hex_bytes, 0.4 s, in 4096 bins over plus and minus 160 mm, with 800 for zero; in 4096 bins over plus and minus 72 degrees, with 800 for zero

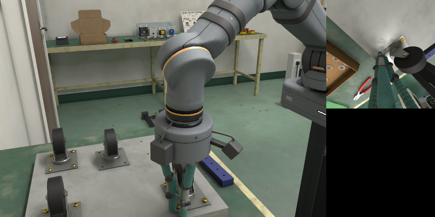R 26 389 468, -3 100 9, -36 -10 93, 14. Base. Camera 1215, -1 36 93, 100 2 0

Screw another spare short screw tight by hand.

85981C8047FF779D5FFF2800800800
